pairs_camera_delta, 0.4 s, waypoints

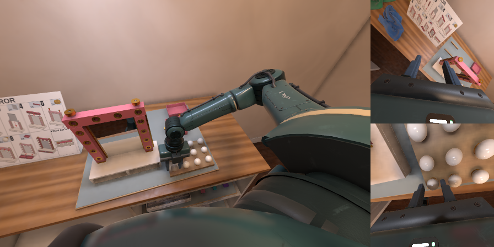R -47 178 606, -6 78 62, 96 -12 25, 40. L -448 -6 203, -34 23 91, 68 -62 41, 54. Base. Head -35 44. Camera 605, 0 -72 -70

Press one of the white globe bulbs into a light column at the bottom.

R: position x=+0 y=-6 z=-6 rotation rx=+0.4 ry=-0.3 rz=+0.3 grip=-40 | L: position x=+46 y=-17 z=+88 rotation rx=-3.6 ry=+7.1 rz=-28.9 | base forward=+0 left=+0 turn_left=+0.0
